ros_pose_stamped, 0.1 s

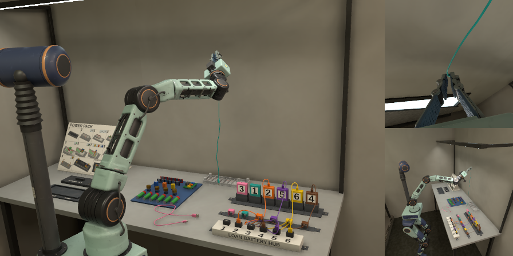R 803 119 1513, 74 56 38, -29 77 -57, 10. Base. Camera -588 -906 1644, 73 63 -26, 64 -77 -6
pose: {position: {x: 0.8027, y: 0.1190, z: 1.5127}, orientation: {x: -0.340, y: 0.439, z: -0.008, w: 0.831}}
gripper: {position: 0.0098}
base: {forward: 0.0000, left: 0.0000, turn_left: 0.000}

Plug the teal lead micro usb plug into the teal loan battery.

pose: {position: {x: 0.8025, y: 0.1193, z: 1.5126}, orientation: {x: -0.341, y: 0.439, z: -0.008, w: 0.831}}
gripper: {position: 0.0003}
base: {forward: -0.0001, left: 0.0002, turn_left: 0.000}
